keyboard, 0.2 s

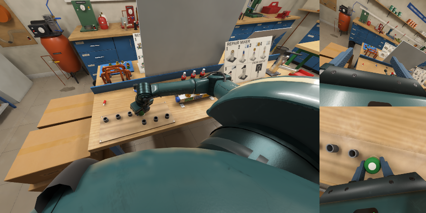R -111 490 382, -23 94 25, 73 0 68, 41. L -375 10 119, -16 23 96, 94 -25 22, 110. Base. Head -35 50. Camera 519, 0 76 65, 100 0 0

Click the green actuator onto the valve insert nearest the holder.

R> x12
